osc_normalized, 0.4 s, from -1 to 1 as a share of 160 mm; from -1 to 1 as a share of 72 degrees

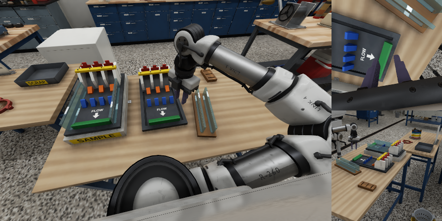R 564 -137 168, 0 0 -100, -86 -51 0, 30. Base. Head -10 52. Camera 244 -14 508, 61 -11 -78, -18 -98 0

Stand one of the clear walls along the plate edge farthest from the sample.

[0.065, -0.679, 0.058, 0.000, -0.006, 0.424, 0.45, 0.000, 0.000, 0.000, 0.000, 0.000]
